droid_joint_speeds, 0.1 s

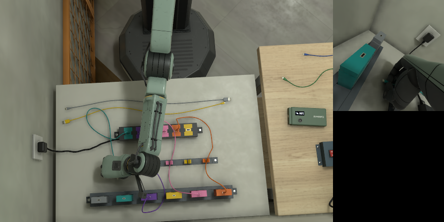R joints 9 51 48 -37 -94 83, 762 -236 851, 2 0 -100, -11 -99 0, 0, tips 22 47 128, 26 64 131, 8 54 76, -14 50 68. Torso joints 577. Base. Camera 818 -55 2269, -20 1 -98, 5 100 0

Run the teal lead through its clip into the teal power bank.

[-0.03, -0.13, 0.34, 0.04, 0.12, -0.29, 1.00, 0.000, 0.000, 0.000, 0.000, 0.000, 0.000, 0.000, 0.000, 0.000, 0.000, 0.019, -0.005, 0.000, 0.000, 0.000, 0.00]
